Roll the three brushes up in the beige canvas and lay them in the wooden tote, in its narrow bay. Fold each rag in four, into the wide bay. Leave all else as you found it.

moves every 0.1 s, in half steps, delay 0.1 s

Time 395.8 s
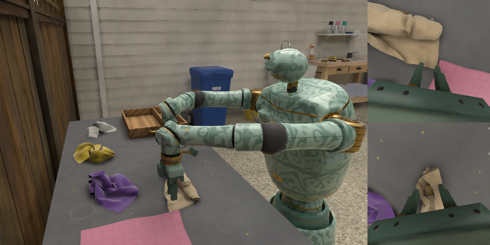C519 R486625492500600500594500533047e514577559 L490630434500600500533500406026e561569419

hold
hold
L502504501
L502510501
L499516502
L497520501
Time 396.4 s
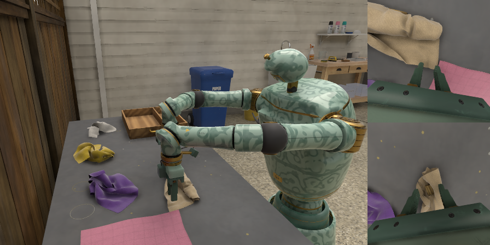C519 R486625492500600500594501533047e514577559 L490631434500600500533500406026e561570418

L497524503
L499524502
L499518502
L499512502
L499506502
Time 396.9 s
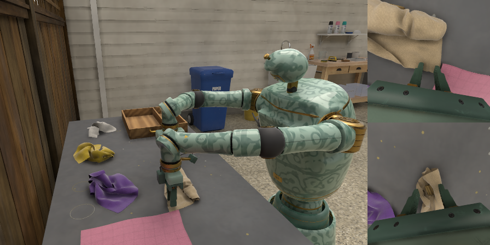C519 R486625492500600500594501533047e514577559 L489637434500600500533500406026e560574420

hold
hold
hold
hold
L502502501
